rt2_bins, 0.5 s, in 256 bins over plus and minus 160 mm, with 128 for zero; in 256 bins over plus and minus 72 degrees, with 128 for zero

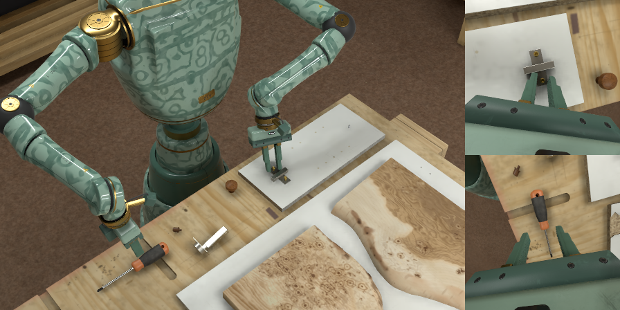R 424 -450 1007, 2 17 -99, 100 -6 1, 50. L 417 18 933, 40 -18 -90, -42 -91 -1, 20. Base. Camera 1263 -820 2274, -52 43 -74, 64 76 -1

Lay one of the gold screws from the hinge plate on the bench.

0 128 128 128 128 128 128 140 128 128 133 128 128 128 254 128 128 128
